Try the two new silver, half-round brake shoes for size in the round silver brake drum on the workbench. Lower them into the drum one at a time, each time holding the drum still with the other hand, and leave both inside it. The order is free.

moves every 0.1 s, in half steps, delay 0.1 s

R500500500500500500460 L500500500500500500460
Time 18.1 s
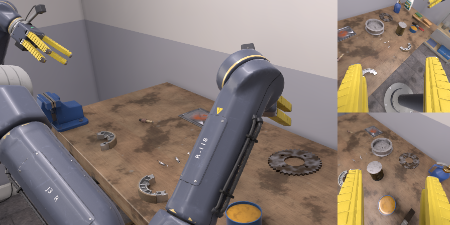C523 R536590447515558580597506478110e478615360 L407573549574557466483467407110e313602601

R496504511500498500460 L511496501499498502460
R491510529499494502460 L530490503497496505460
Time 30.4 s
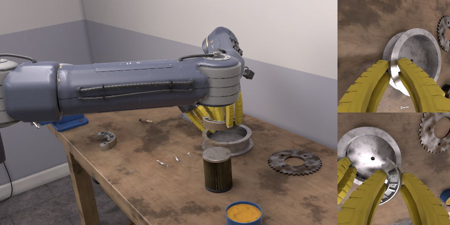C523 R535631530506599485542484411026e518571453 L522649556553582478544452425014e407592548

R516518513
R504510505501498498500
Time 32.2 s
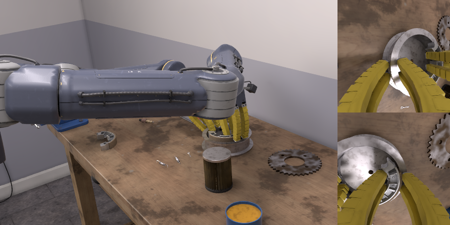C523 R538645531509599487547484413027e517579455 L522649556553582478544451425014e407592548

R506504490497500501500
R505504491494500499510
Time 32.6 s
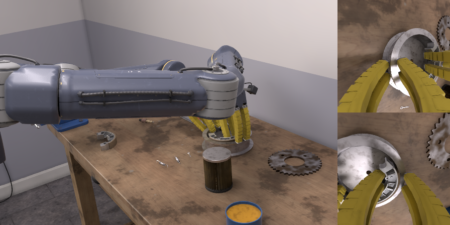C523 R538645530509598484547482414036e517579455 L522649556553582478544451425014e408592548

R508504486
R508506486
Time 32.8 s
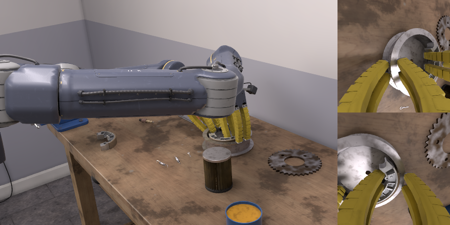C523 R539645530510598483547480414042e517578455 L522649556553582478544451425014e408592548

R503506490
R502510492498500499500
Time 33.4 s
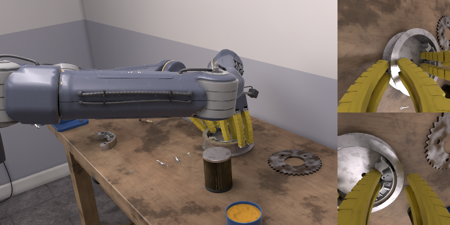C523 R539648529510598482547480414051e516580455 L522649556553582478544451425014e408592548

R501510498
R500506500
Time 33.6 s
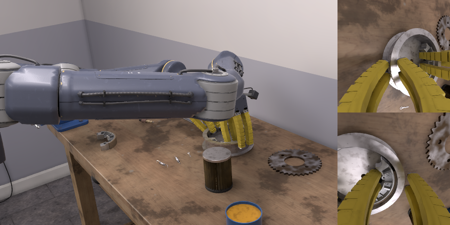C523 R539649529511598482547479414050e516580455 L522649556553582478544451425014e408592548

hold
hold
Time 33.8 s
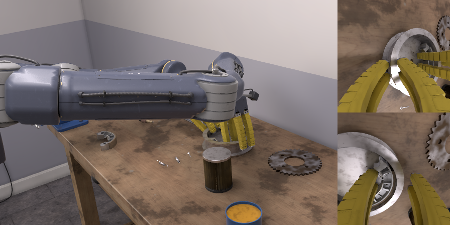C523 R539650528511598482547479414063e516581455 L522649556553582478544451425014e408592548

hold
L499500502
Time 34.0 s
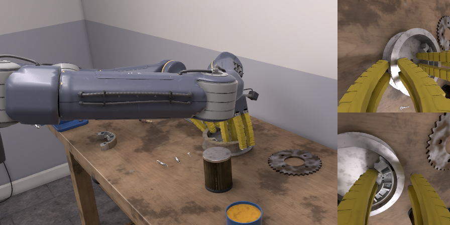C523 R539650528511598482547479414063e516581455 L522649556553582478544451425014e408592548

hold
hold
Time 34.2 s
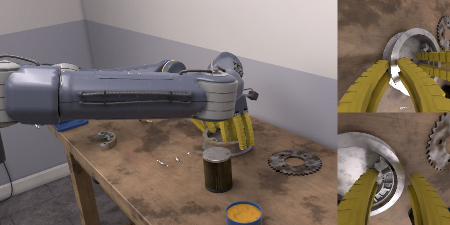C523 R539650529511598482547479414063e516581455 L522649556553582478545451425014e408592548

hold
R496488503 L499500502498500499530
R494480503
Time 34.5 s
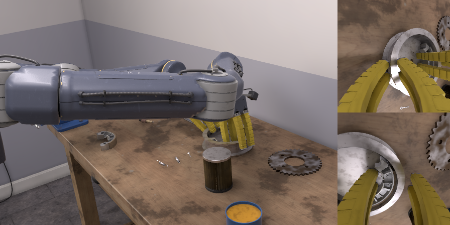C523 R539649529511598482547479414063e516581456 L522649556553582478545451425014e408592548

R495482502
hold
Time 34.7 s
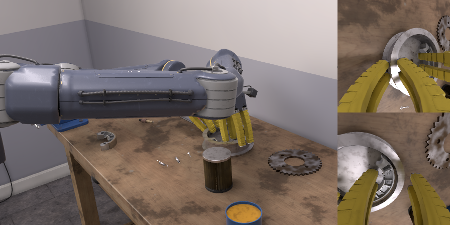C523 R538647529511598482547479414063e516579456 L522649556553582478544452425017e408592548

hold
L500500500
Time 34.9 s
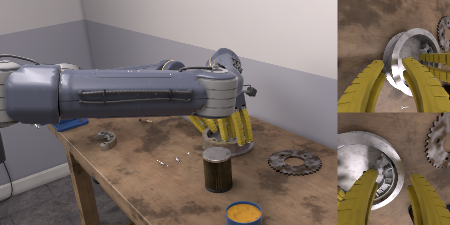C523 R538647529511598482547479414063e516579455 L522649556553582478544451425042e407592548

R500500500
hold
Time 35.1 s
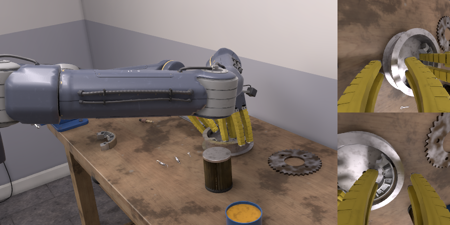C523 R538647529511598482547479414063e516579455 L522649556553582478544451425046e407592548

L495490502
R496498503 L487476507
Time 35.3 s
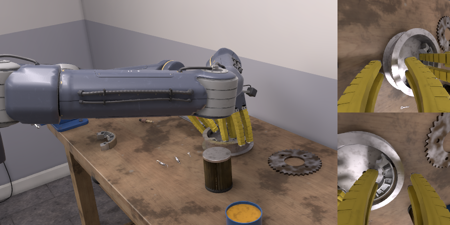C523 R538647529511598482547479414063e516579455 L522649556553582478544451425046e407592548

R482480508 L471462518
R460462514500496500487 L456454526502502501500
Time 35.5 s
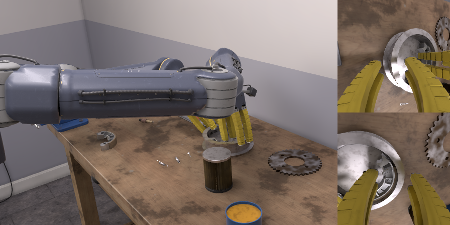C523 R538646529511598482547479414063e516579455 L520645557553582478544451425046e405594551

R435454521502490501500 L436448537509506500500
R416456527501484503500 L419444546519512499500
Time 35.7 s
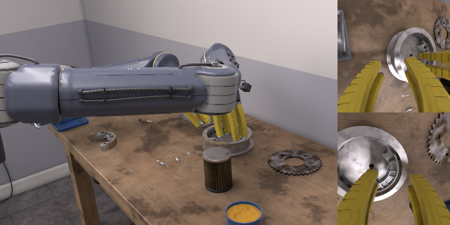C523 R533642531511598482549479415063e517577456 L515640560553582479544452424046e400595559

R401462529499480502500 L405446555523518499500
R393468532499480502500 L398450560527520501500e412486593
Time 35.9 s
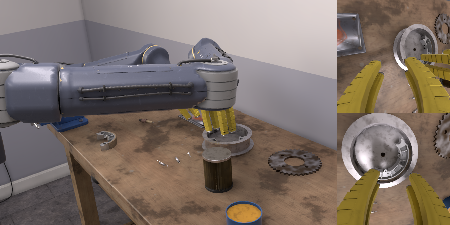C523 R524637534512598484554480418052e517575457 L507635565553583484540458419046e392596568

R390476532499480502500 L395454560526520503500e412478584
R390480532501478503500 L394456562528520504500e410470578
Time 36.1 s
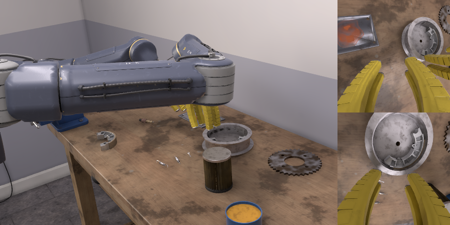C523 R512634537513598484560480422051e516573460 L496630572552585489535467412046e383595578

R387484533501478503500 L393460564528522504500
R386488532499478502500 L392462566529522505500
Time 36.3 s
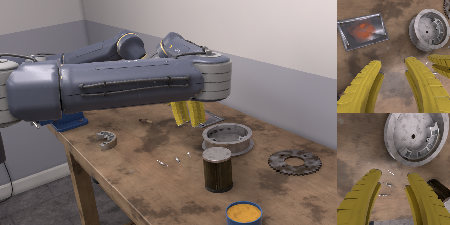C523 R501632540514598486566480428051e515572464 L485625578551586494529476407046e373592586

R386492532499478502500 L391464567528522507500
R386494532499476502500 L391466567527522508500
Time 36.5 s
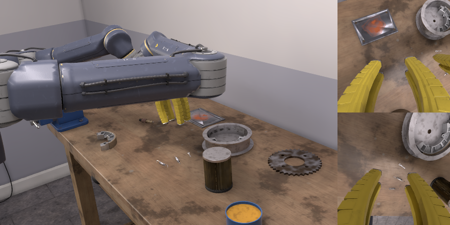C523 R489631544515598487571480433051e513572469 L474621584549587499522487403046e363588594

R388498532499476502500e468492569 L391468567527522508500
R387500533499476502500 L389470566528522507500
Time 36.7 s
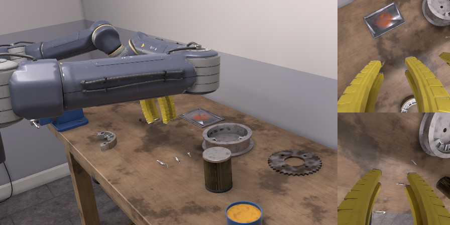C523 R477631547516598488577480439051e510572476 L463618591547588504515497401046e353583599

R386504532499478502500 L389474566529524509500
R387508531499476502500 L389476566530524512500
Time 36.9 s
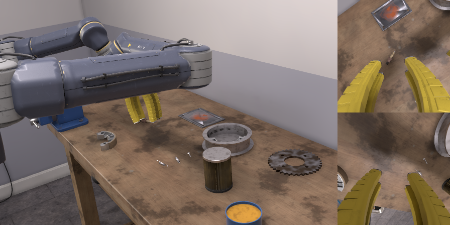C523 R466631550517598489582480446051e506571484 L451615598546588510507508401046e343579604

R387512531500474500500 L390476569530524512500e400458522
R391518531500474500500 L388480568530524512500
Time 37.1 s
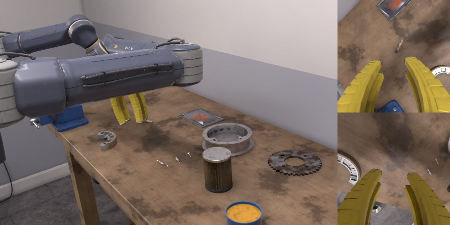C523 R454632553518598490586480454051e501571492 L440613605544589516498519402046e332574607

R400526527500474500500 L388486568533526514500
R418530523499476502500 L392490566535526515500
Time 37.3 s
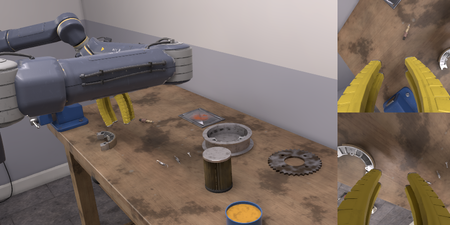C523 R443634556519598492590479462051e495572499 L429611612542588522489529405046e322570609

R444532514500482500500 L402500560534526517500
R467530509500488500500e479506521 L416510552530524517500
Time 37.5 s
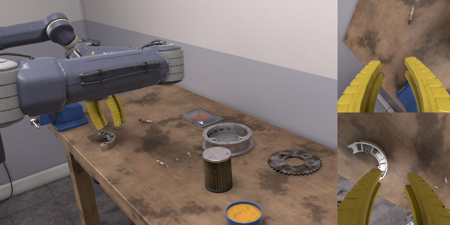C523 R435637558520598493593479470051e490574505 L418610618540587530478540411046e311566609

R488520505e491498509 L444520535522518514500
L468522521516512509500
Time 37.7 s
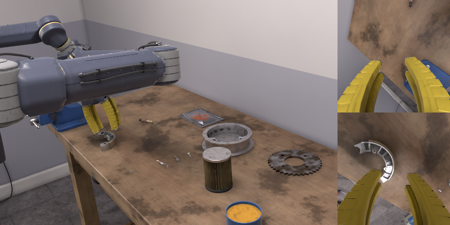C523 R432640559520598494594479473051e487575508 L410611623538586535468547418046e303564609

L488516509
hold
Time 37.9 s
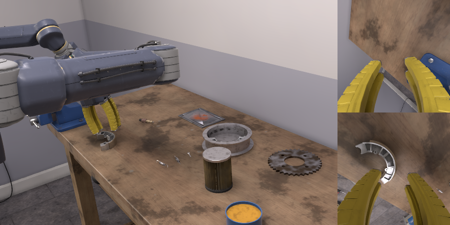C523 R432640559520598494594479473051e486575508 L407614625537585538464550421046e299564608

hold
hold
R501514503
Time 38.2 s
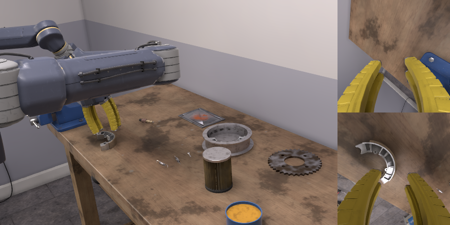C523 R432640559520598494594479473051e487575508 L407614625537585538464551422046e299564608

R500528504 L500500500
R501542507
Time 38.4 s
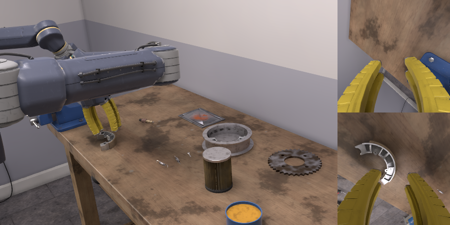C523 R432642560520598494594479473051e487575508 L407614625537585538464551421046e299564608

R501546507
R502546505
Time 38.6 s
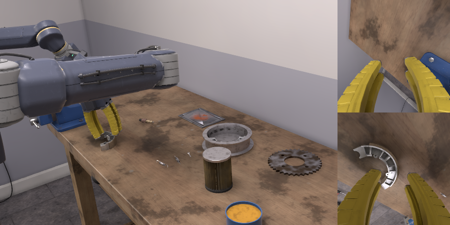C523 R432647561520598494594479473051e486578508 L407614625537585538464551421046e299564608

R503538504
R504526500
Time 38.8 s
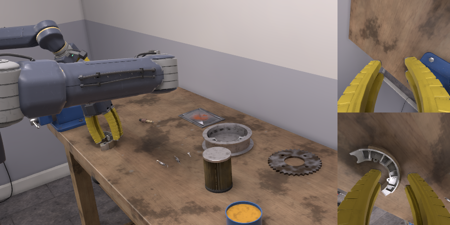C523 R433651561520598494594479473051e485581508 L407614625537585538464550421046e299564608

R503516499
R503508499
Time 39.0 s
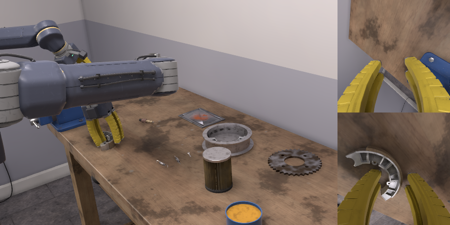C523 R433653561520598494594479473051e485583508 L407614625537585538464550421046e299564608

R500504500
R500502500500500500464
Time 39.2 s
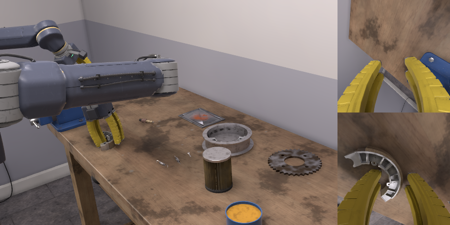C523 R433654561520598494594479473051e485583507 L407614625537585538464551421046e299564608

hold
hold
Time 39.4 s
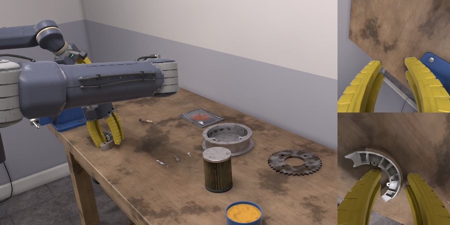C523 R433654561520598494594479473051e485583507 L407614625537585538464550421046e299564608

hold
hold
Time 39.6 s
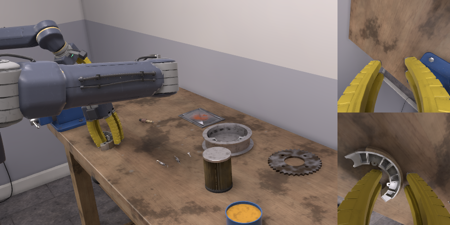C523 R433654561520598494594479473043e485583507 L407614625537585538464550421046e299564608

hold
hold
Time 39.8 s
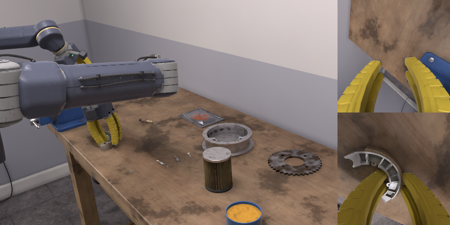C523 R433654561520598494594479473028e485583507 L407614625537585538464550421046e299564608

hold
hold
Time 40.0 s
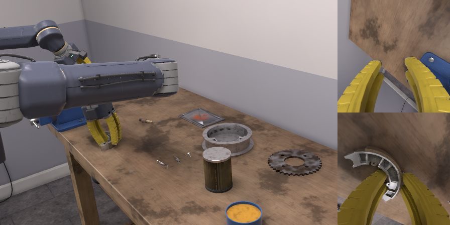C523 R433654561520598494594479473027e485583507 L407614625537585538464550421046e299564608

hold
R503490499 L514502487
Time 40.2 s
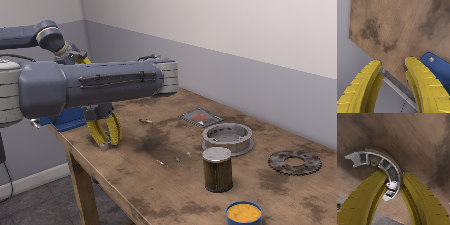C523 R433654561520598495594480473027e485583507 L407614625537585538464550421046e299564608

R507476499 L527506476501502503500
R522456498500494500500 L523504479
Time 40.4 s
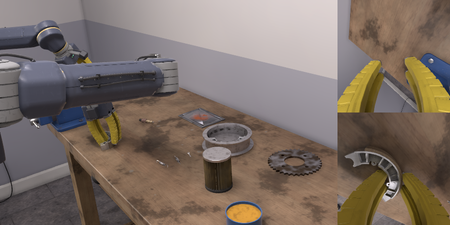C523 R433653561520598494594479473026e485583507 L409614623537585538464550421046e300565608

R540444497499488502500 L509502491
R565438495498478503500
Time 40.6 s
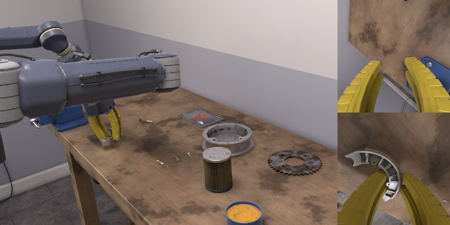C523 R436648561520598495595479476026e487580507 L411615622536585538463550422046e303564609

R587442492498470503500 L505502496
R607452489500466504500 L529504473500502500500
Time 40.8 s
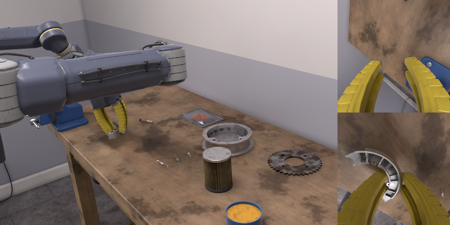C523 R443642560519598496597480484026e491574504 L411615622536585538463550422046e303564609

R617460488500464504500e564462423 L558510445500506500500
R624468487498464503500e558470420 L582514427500508500500
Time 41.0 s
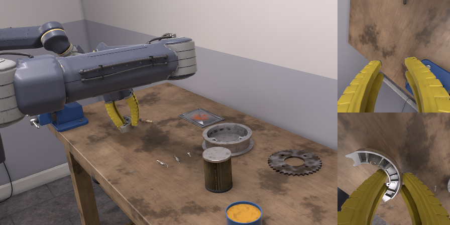C523 R454637559518598498598482497026e498569497 L414615618537585537462550422046e306565609

R626472488499464502500e550470423 L589514419500508500500
R624480487501464503500 L591512416499508502500
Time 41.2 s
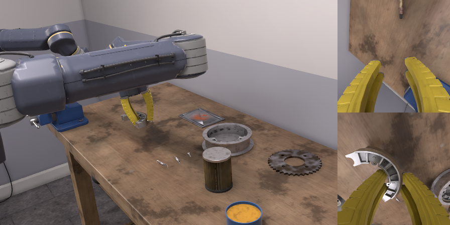C523 R467634558517599499598484510026e504566488 L423617610538585536460550423046e314565609

R626484488501462503500 L593512417499510502500
R626488488501462503500 L593510417500510500500
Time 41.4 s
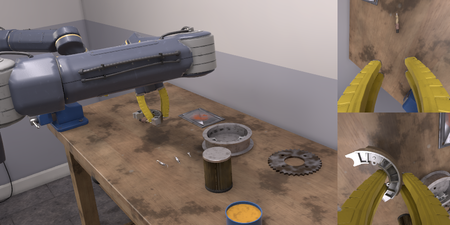C523 R480632556515599502596485522026e508563481 L433618602538586535457550424046e325566609

R626490488500462500500 L591510416498510499500
R626492488502462501500 L592510414498510499500
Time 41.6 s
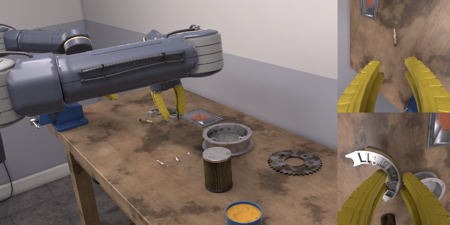C523 R493631555514599504592486535026e512561474 L442619593539586534455550426046e336566607

R627496486502462501500 L594512415500510500500
R627502486503460499500 L593512417500510500500e605488460
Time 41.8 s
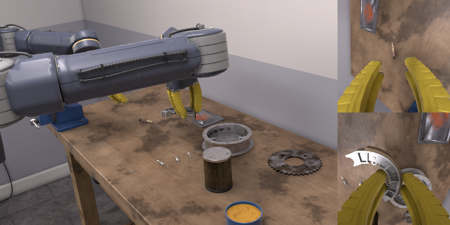C523 R506630554512599506587486548026e514559468 L452620584540586532452549427046e347567604

R624504487503460499500 L593510417500512500500e601486455
R612508489503460499500 L591510416500512500500
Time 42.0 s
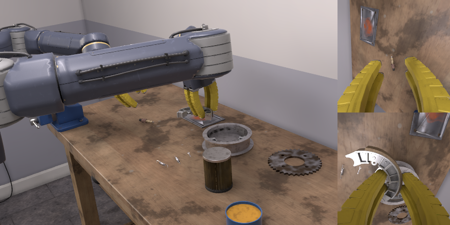C523 R519631553511599508579486560026e516559463 L461622576541586530450549429046e359566600

R597512490502464497500 L591512416498512499500e595496445
R570518493502472497500 L591512416498512499500e591490439
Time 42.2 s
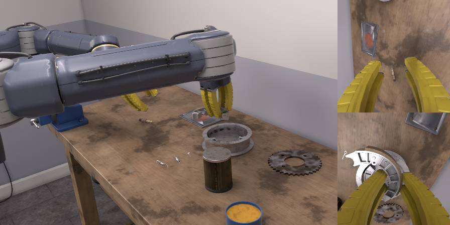C523 R531631552510599510570486570026e517559461 L471623567542586528446549431046e369565595

R544518495501480498500 L593512417501512498500
R519512499501490498500 L591516416501514498500
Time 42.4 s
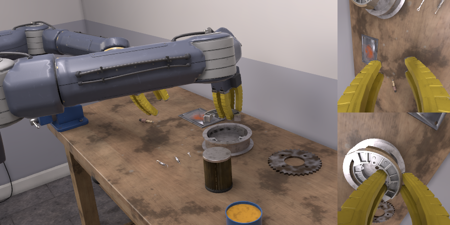C523 R537633551509599511563485576026e517560460 L480624558543586526444549433046e379564589

R506504501 L590518417501514498500
L590520417499514497500
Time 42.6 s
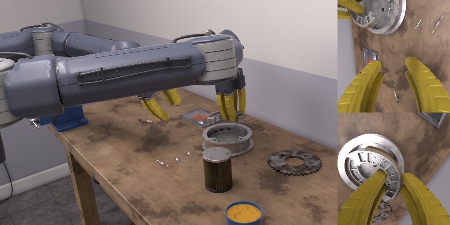C523 R539635551510599512561485578026e517561460 L490626549544586525440549436046e388565581

L589524419499514497500
L579532428501514498500
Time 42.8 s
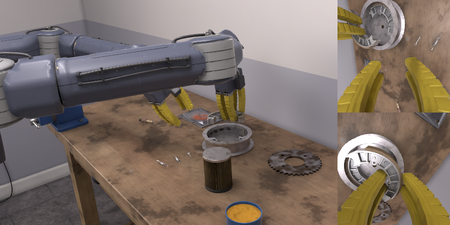C523 R539635551510599512561484578026e517562460 L499628541546586522438549439046e396567573

L565536440502514497500
L546538459500514496500
